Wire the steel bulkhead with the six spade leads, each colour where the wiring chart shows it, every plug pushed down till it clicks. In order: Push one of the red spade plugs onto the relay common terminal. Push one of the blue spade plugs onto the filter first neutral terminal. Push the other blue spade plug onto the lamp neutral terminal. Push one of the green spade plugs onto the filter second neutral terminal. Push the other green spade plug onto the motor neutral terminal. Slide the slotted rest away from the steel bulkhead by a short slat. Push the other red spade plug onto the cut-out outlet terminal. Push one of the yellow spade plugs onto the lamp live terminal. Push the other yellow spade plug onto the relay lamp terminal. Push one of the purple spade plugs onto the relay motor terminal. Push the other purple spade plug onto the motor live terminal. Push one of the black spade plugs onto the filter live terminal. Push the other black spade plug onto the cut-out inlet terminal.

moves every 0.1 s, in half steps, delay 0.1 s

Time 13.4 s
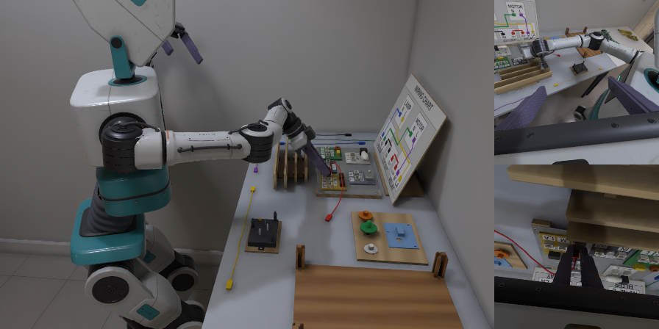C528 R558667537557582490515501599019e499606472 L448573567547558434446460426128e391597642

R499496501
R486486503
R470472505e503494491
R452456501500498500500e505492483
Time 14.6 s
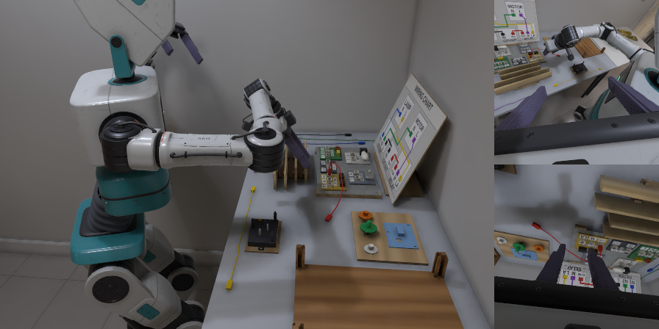C528 R538644513554584496507500600054e503595439 L448573567547558434446460426128e392598642

R468460409499496507508e478452407
R468460409500496506500e471460406
R468460409499496504509e466478412
R470460410499496504500e459480413
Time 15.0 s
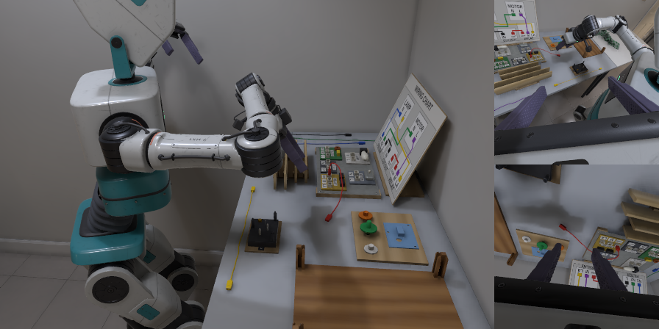C528 R531634493552586499504500600071e498588418 L448573567547558434446460426128e392598642

R470462410499496504508e452486412
R467460410499496504500
R467460410499498504509
R467460410499498504500
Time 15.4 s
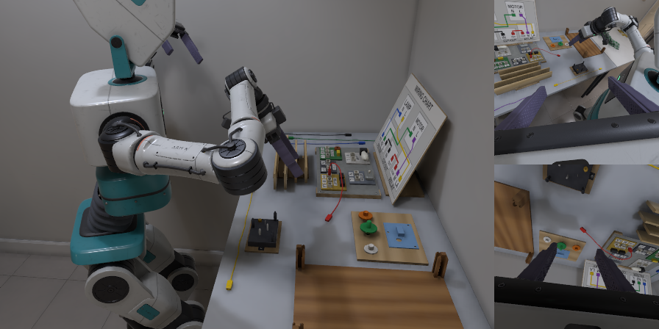C528 R524626474550587500500500600088e486586399 L448573567547558434446460426128e392598642

R467460410499496504500
R467460410499496504500
R467460410500496506500
R467462410500496506500
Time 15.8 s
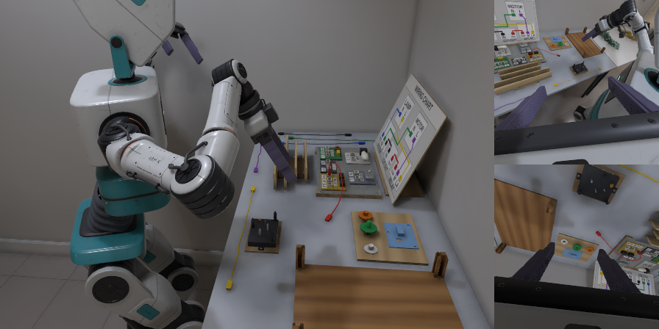C528 R518617454548588501497500600089e469586383 L448573567547558434446460426128e392598642

R467464410499494504500
R467468416499494504500
R470476424499496504500
R476494441499496504500
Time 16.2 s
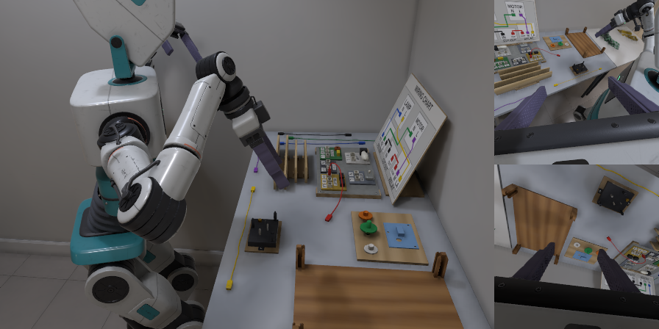C528 R511609435545589504492500600089e451590374 L448573567547558434446460426128e392598642

R484508459499494504500
R493508479
hold
hold
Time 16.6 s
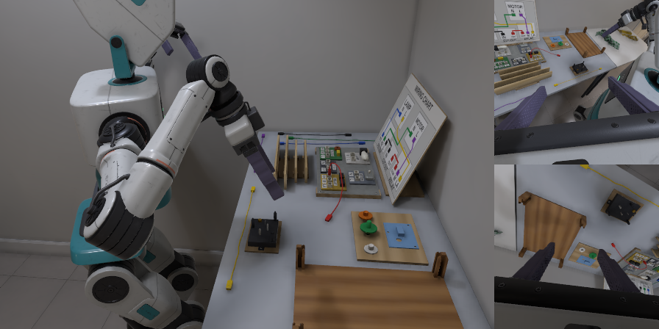C528 R508610427543590505489500599089e445591372 L448573567547558434446460426128e392598642

B500500499
B503500491
B508500478
R501502499 B514499462
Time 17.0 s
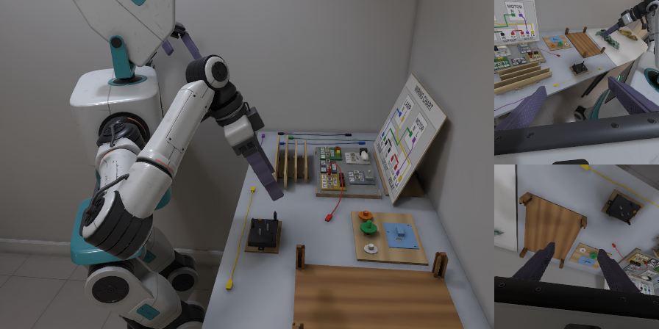C528 R507610426543590504491500600089e442591371 L450573566546558433445460427128e397598643

R500502497 B519499449
L503500497 B523499439
B525499433
B526498432
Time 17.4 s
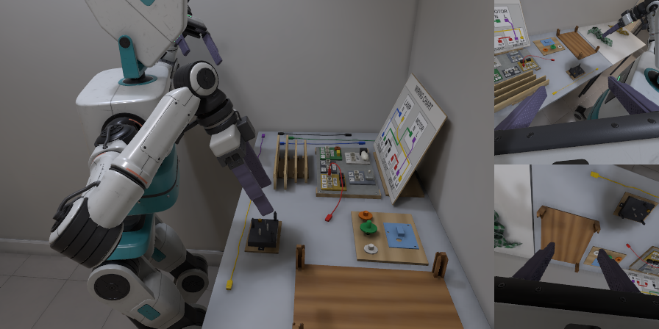C528 R501610410543590497508500600089e427591367 L469573558535558426434460437128e431597642

B524498434
B522499441
B518499451
B513500464
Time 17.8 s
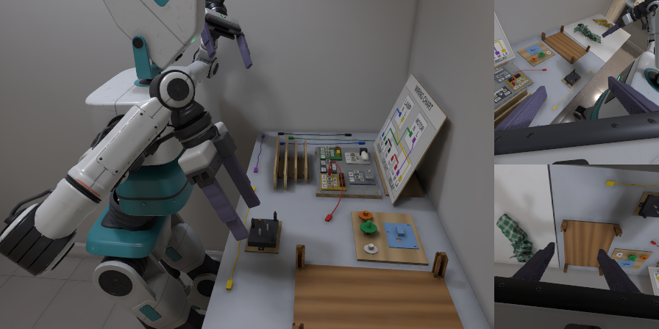C528 R492610394542590489527500596089e411591366 L488573545519558421423460451128e466597636

B507500479
R500498500
R501498501 L497500503
hold
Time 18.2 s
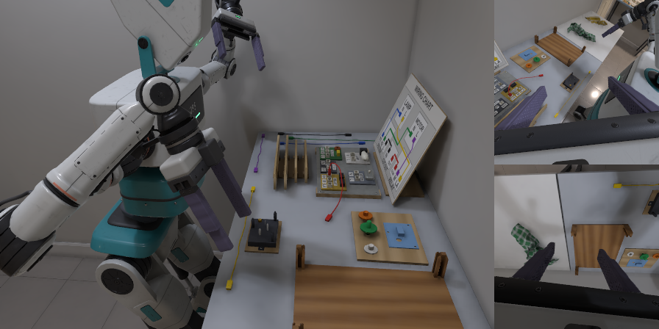C528 R489610389541590486532500595089e409591366 L493573541515558420420460455128e473597633

hold
hold
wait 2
L500498494497502500500
L500494489494506500500
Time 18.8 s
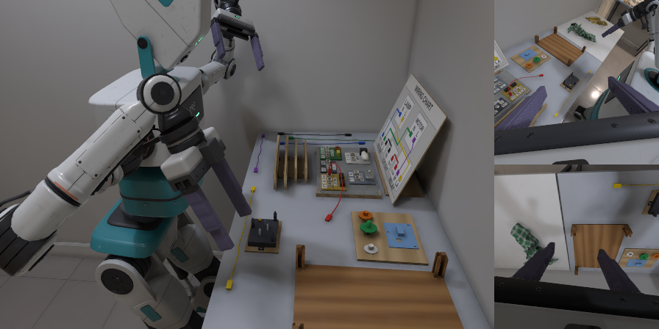C528 R489610390541590486532500595089e409591366 L493573541515558420420460456128e473598633

L502490483493510499500
L504486476490512499500
L504482470486514500500
L506478467483514500500
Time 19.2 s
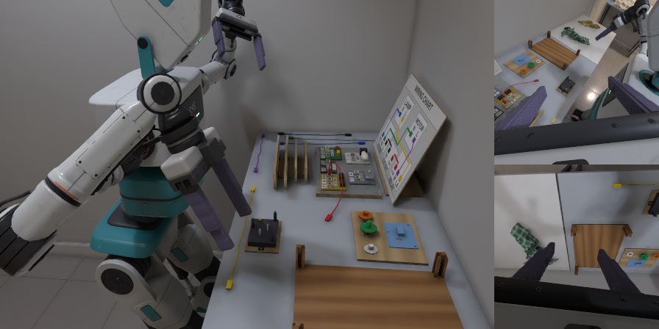C528 R489610390541590486532500595089e409591366 L494570537509553415417457465128e474597633

L512474464480514500500e503498500
L518470461476514499500e504498499
L527466460472512498500e504500499
L536464460469510498500e503498500
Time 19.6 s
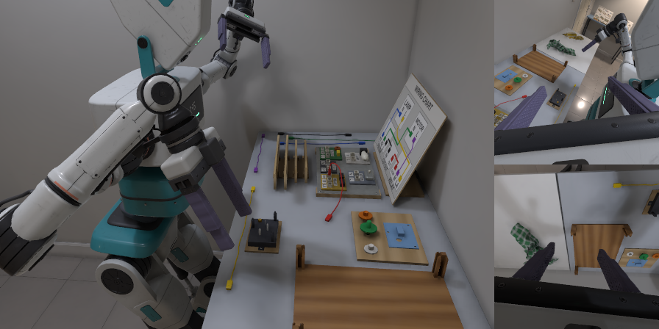C528 R489610390541590486532500595089e409591366 L497565529499538408413454482128e475597633

L546464461467504499500e503498500
L559466465467498499500e503498500
L574470469465494499500e503498500
L589478474466488498500e501496501
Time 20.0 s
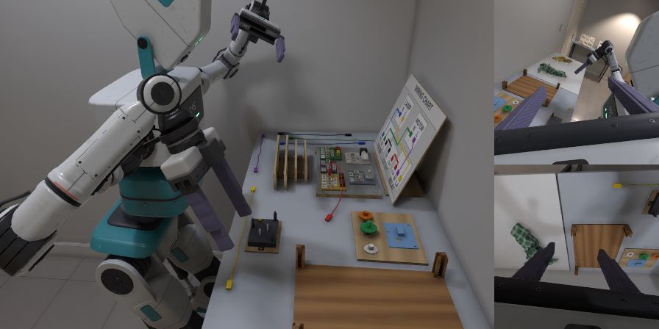C528 R489610390541590486532500595089e409591366 L508557521497515401412452495128e476597632

L601490481469480498500e499496501
L613502489473472499500e497498503
L623518499477466500500e497500503
L632534510483460500500e497498503
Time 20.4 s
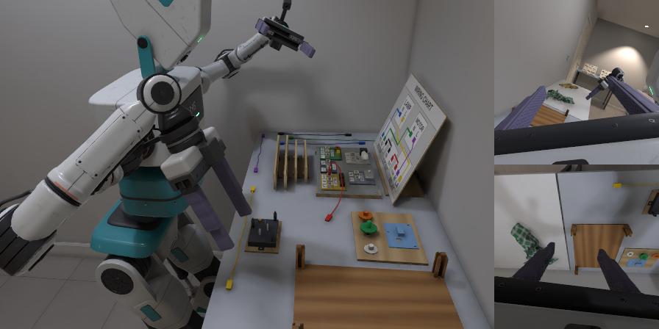C528 R489610390541590486532500595089e409591366 L531556517513493401412452492128e477597632

L636554520489456500500e497498503
L635574530496454501500e497498503
L630592541503452503500e497498503
L621606553510450504500e497498503
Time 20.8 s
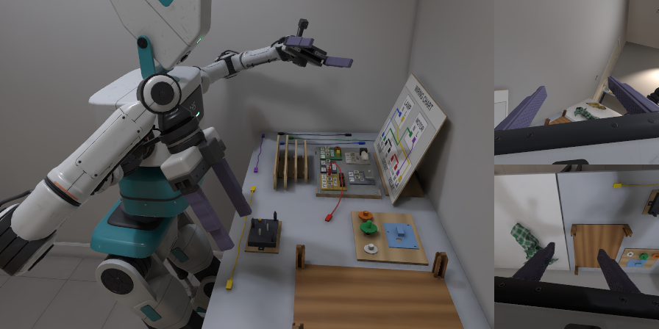C528 R489610390541590486532500595089e408591366 L561569523544486411419451468128e477597632

L610618561514452505500e497498503
L595624569520454505500
L581632575526456508500
L562630577527460509500
